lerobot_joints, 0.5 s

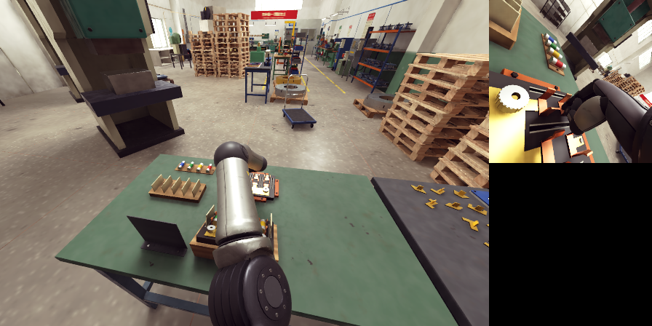R joints 129 62 -68 71 111 -55 -115, 219 -710 881, 25 -12 -96, 73 -62 27, 0, tips 18 37 67, 14 41 104, 5 36 63, -8 34 56. Torso joints 771. Base. Head -80 38. Camera 60 -80 1457, 14 -78 -61, -98 -17 0
{"j1.pos": 129.4, "j2.pos": 62.3, "j3.pos": -67.5, "j4.pos": 71.0, "j5.pos": 110.9, "j6.pos": -54.9, "j7.pos": -114.8, "grip.pos": 0, "thumb_x.pos": 17.8, "thumb_y.pos": 37.2, "thumb_z.pos": 67.3, "index_x.pos": 14.4, "index_y.pos": 40.9, "index_z.pos": 104.5, "middle_x.pos": 5.1, "middle_y.pos": 36.3, "middle_z.pos": 62.6, "ring_x.pos": -8.2, "ring_y.pos": 33.5, "ring_z.pos": 55.6, "t1.pos": 771.0, "forward.pos": 0.0, "left.pos": 0.0, "turn_left.pos": 0.0, "pan.pos": -80.0, "tilt.pos": 37.9}

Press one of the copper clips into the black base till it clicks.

{"j1.pos": 129.9, "j2.pos": 56.4, "j3.pos": -74.3, "j4.pos": 75.3, "j5.pos": 111.0, "j6.pos": -59.0, "j7.pos": -110.1, "grip.pos": 0, "thumb_x.pos": 17.8, "thumb_y.pos": 37.3, "thumb_z.pos": 67.3, "index_x.pos": 14.0, "index_y.pos": 40.8, "index_z.pos": 105.1, "middle_x.pos": 5.1, "middle_y.pos": 36.3, "middle_z.pos": 62.7, "ring_x.pos": -8.1, "ring_y.pos": 33.4, "ring_z.pos": 56.0, "t1.pos": 770.9, "forward.pos": 0.1, "left.pos": 0.1, "turn_left.pos": 0.0, "pan.pos": -80.0, "tilt.pos": 37.9}
